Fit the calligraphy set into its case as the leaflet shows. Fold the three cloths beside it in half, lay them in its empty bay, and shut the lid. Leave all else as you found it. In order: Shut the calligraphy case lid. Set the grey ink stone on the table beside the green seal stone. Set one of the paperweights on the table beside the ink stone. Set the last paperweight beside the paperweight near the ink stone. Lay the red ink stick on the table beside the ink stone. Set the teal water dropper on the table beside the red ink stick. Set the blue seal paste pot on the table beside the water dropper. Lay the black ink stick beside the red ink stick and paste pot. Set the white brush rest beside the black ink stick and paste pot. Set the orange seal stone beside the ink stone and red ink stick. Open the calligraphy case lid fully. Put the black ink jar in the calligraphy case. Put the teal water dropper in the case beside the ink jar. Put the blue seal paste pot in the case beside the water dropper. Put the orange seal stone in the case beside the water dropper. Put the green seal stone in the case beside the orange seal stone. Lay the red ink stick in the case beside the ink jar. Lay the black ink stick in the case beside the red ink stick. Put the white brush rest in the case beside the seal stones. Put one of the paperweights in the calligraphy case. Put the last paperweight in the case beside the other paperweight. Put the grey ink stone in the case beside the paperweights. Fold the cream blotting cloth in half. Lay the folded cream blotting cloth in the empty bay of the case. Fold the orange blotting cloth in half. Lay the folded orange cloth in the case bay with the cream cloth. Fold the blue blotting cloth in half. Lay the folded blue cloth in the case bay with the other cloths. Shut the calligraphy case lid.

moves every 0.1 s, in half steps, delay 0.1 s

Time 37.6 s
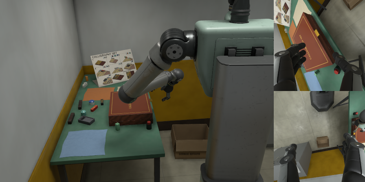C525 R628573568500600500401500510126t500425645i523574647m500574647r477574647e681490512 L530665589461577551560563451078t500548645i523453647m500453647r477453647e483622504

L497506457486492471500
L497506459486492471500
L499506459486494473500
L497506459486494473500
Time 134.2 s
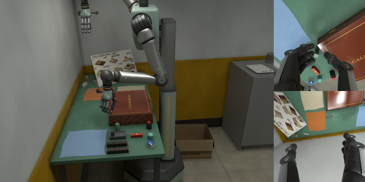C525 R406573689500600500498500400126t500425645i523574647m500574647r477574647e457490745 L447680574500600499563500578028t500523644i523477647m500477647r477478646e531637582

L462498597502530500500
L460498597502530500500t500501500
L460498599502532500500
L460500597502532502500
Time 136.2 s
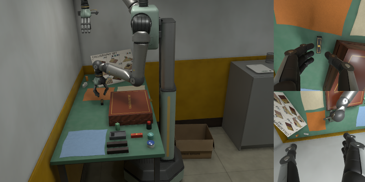C525 R406573689500600500498500400126t500425645i523574647m500574647r477574647e457490745 L423691653500600500599500511030t500524645i523477647m500477646r477478646e495643602

L502500498
L502502498
L502508498
L502518498
L502530500
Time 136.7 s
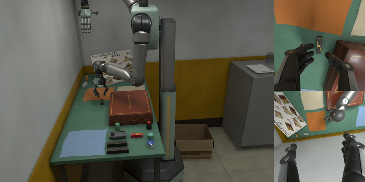C525 R406573689500600500498500400126t500425645i523574647m500574647r477574647e457490745 L423692653500600500599500511030t500524645i523477647m500477646r477478646e496643602

L500540500500498502500
L500544498
L502542498
L502532500
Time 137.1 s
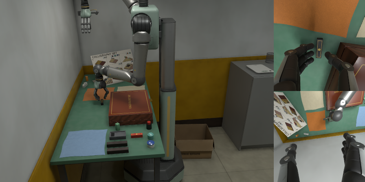C525 R406573689500600500498500400126t500425645i523574647m500574647r477574647e457490745 L422700653500600500599500512030t500524645i523477647m500477646r477478646e497643603

L502522500502498500500
L500514498
L502508498500500500500
hold
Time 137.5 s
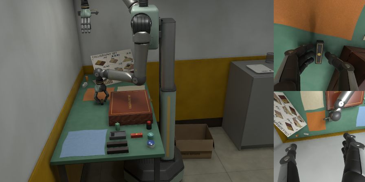C525 R406573689500600500498500400126t500425645i523574647m500574647r477574647e457490745 L422706653500600500599500512030t500524645i523477647m500477646r477478646e499643606

hold
hold
Lt500497500i500505499m500503500r500503500
Lt500495500i500506499m500504500r500504500
Li500506500m500504500r500504500
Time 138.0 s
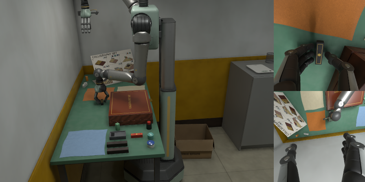C525 R406573689500600500498500400126t500425645i523574647m500574647r477574647e457490745 L422706653500600500599500512027t500523645i523479647m500478646r477479646e499643606

Lt500495500i500505500m500504500r500504500
Lt500495500i500505500m500504500r500504500
Lt500495500i500505500m500504500r500504500
Lt500501500i500501500m500504500r500499500
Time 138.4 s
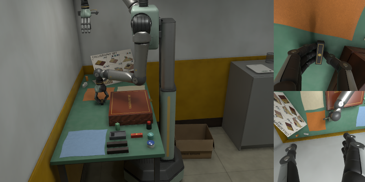C525 R406573689500600500498500400126t500425645i523574647m500574647r477574647e457490745 L422706653500600500599500512018t500519645i523484647m500483646r477483647e499643605

Lt500498499m500499500r500501500
Lt500491497i500504498m500503499r500504499
Lt500484494i500508497m500506498r500508498
Lt500480491i500511496m500510496r500510496
Lr500510496
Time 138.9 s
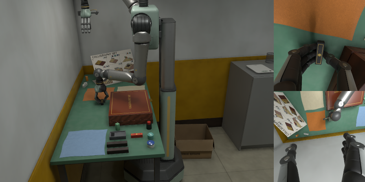C525 R406573689500600500498500400126t500425645i523574647m500574647r477574647e457490745 L422706653500600500599500512015t500517645i523485647m500484646r477483647e499643605

Lt500482492i500511496r500511496
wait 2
L502490500
L502478500
L500466498
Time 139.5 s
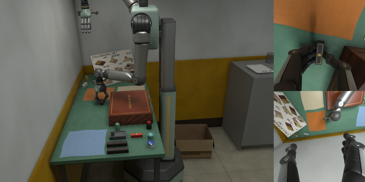C525 R406573689500600500498500400126t500425645i523574647m500574647r477574647e457490745 L422706653500600500599500512015t500517644i523485647m500484646r477484646e499643605

L500456498
L501442496
L500430490500498500500
L493434468500492500500
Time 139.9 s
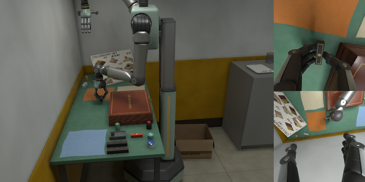C525 R406573689500600500498500400126t500425645i523574647m500574647r477574647e457490745 L422696652500600500599500512015t500517644i523485647m500484646r477484646e497643603

L487446443500488500500
L481462418500484500500
L481474406500482498500
L484478400500478498500
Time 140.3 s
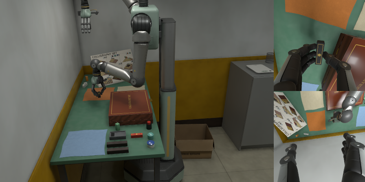C525 R406573689500600500498500400126t500425645i523574647m500574647r477574647e457490745 L419684638500600500597500522015t500516644i523485647m500484646r477484646e497643596

L494482402498478500500
L514490403498474500500e523498459
L530494404498470500500
L542498405498468500500
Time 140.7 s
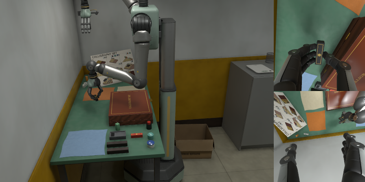C525 R406573689500600500498500400126t500425645i523574647m500574647r477574647e457490745 L418681620500600501593500537015t500516644i523485647m500484646r477484646e501643590

L546498406500468502500
L546500406500468500500
L546500406498466500500
L546498406498466500500
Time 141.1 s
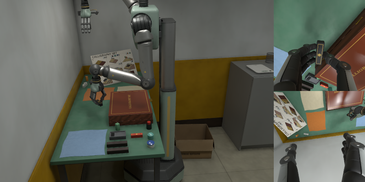C525 R406573689500600500498500400126t500425645i523574647m500574647r477574647e457490745 L429681596500600501579500561015t500516644i523485647m500484646r477484646e516641584

L546498406498468500500
L546500406498468500500
L546500406498466500500
L546498406498466498500
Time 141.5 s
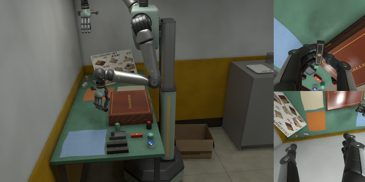C525 R406573689500600500498500400126t500425645i523574647m500574647r477574647e457491745 L437681578499600501564500577015t500516644i523485647m500484646r477484646e523640584

L546498406498468498500
L546500406498468500500
L545500408498468500500
L546498406498468500500e495500491
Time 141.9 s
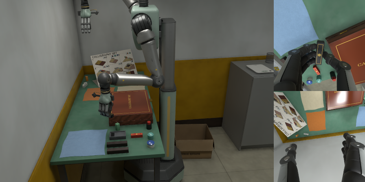C525 R406573689500600500498500400126t500425645i523574647m500574647r477574647e457491745 L447681557500600501542500591015t500516644i523485647m500484646r477484646e527639587

L549500409498468500500e494500489
L559504422498470500500
L573508437500474500500
L585512451500478500500
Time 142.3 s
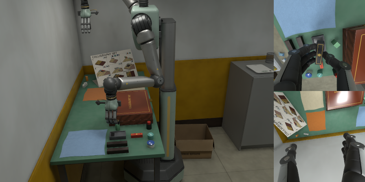C525 R406573688500600500498500400126t500425645i523574647m500574647r477574647e457491745 L460682536499600500517500599015t500516644i523485647m500484646r477484646e527640588

L594514460498480498500
L597514463498482498500
L593518462498482500500
L574534467498486500500
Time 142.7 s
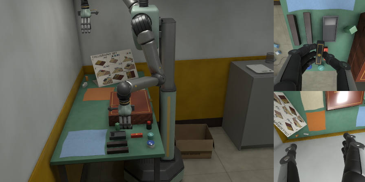C525 R406573689500600500498500400126t500425645i523574647m500574647r477574647e457491745 L478685528500600501504499600015t500516644i523485647m500484646r477484646e530640594

L556550477498490498500
L530564489498494498500
L511568498
L502556502
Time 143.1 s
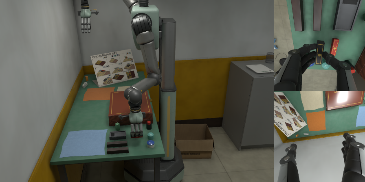C525 R406573689500600500498500400126t500425645i523574647m500574647r477574647e457491745 L491696522500600500495500600015t500516644i523485647m500484646r477484646e522642600

L500538502
L500526502
L502516500500500500500
L502508500
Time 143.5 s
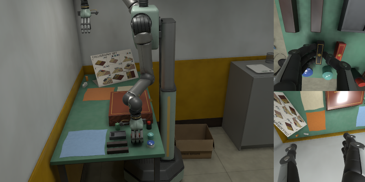C525 R406573689500600500498500400126t500425645i523574647m500574647r477574647e457491745 L491705523500600500495500600015t500516644i523485647m500484646r477484646e512643604

hold
hold
hold
hold
Lt500487495i500509497m500508497r500508497
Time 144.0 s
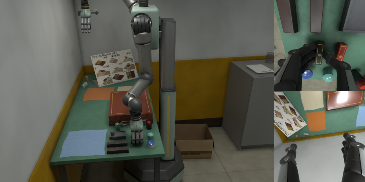C525 R406573689500600500498500400126t500425645i523574647m500574647r477574647e457491745 L491707522500600500495500600015t500517644i523485647m500484646r477484646e511643604

Lt500496498i500503499m500503499r500503499
Lt500501500i500499500m500499500r500499500
hold
Li500499500m500499500r500499500
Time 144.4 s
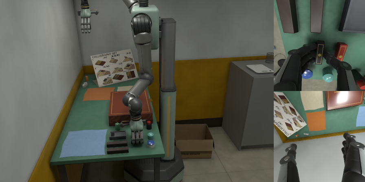C525 R406573689500600500498500400126t500425645i523574647m500574647r477574647e457491745 L491707522500600500495500600018t500519645i523484647m500483646r477483646e511643604

Lt500500499i500499500m500499500r500499500
Lt500503500i500497500m500497500r500497500
Lt500504500i500496500m500496500r500496500
Lt500504500
Li500497500
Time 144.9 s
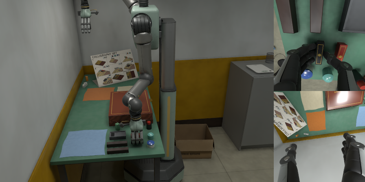C525 R406573689500600500498500400126t500425645i523574647m500574647r477574647e457491745 L491707523500600500495500600024t500521645i523480647m500480646r477479647e511643604

hold
hold
hold
R498518512500502500500t500503500i500497500m500497500r500497500 L502478500
R490538523t500507500i500493500m500493500r500493500 L502456500
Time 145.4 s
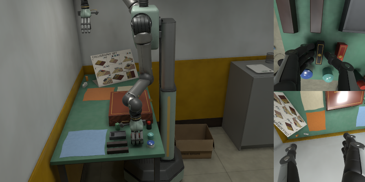C525 R406573689500600500498500400126t500425645i523574647m500574647r477574647e456491746 L491706523500600500495500600027t500523645i523478647m500479646r477478647e513643604

R484558534500504500500t500509500i500491500m500491500r500491500 L495440503500502500500e565492472
R479570541500506500500t500510500i500490500m500490500r500490500 L482432509500504500500e569488465
R478576545500506500500t500509500i500490500m500490500r500490500 L465440519500508502500e554486468
R479576543500506502500t500508500i500489500m500489500r500489500 L449454524502512502500e535490471
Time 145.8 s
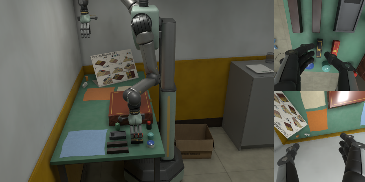C525 R402585695501600500494500400112t500434646i523564647m500564647r477564647e453496749 L489695523501600500497500600027t500523645i523478647m500479646r477478647e524642599

R477578543500506502500t500506499i500496499m500496499r500496499 L437466528502514500500
R477578543500506502500t500506499i500496499m500496499r500496499 L428472533500516500500
R477574543500506502500t500502500i500500499m500500499r500500499e473554530 L426474535500516502500
R479574543500506500500t500503501i500495501m500495501r500495501e473556528 L426474535502516502500
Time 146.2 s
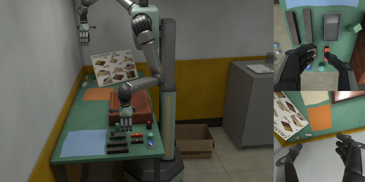C525 R397602704500600500490500401095t500442645i523555646m500555646r477555646e447506755 L475687529501600500507500600027t500523645i523478647m500479646r477478647e530640592

R479576543500504500500t500498499i500498500m500498500r500498500e473562526 L427476535502518500500
R479576541500506502500t500502499e475566526 L431480537500520502500
R479578541500506502500t500503500i500498500m500498500r500498500 L436486542500524502500
R479578543500506502500t500511500i500495500m500495500r500495500e481562517 L440492545502528502500
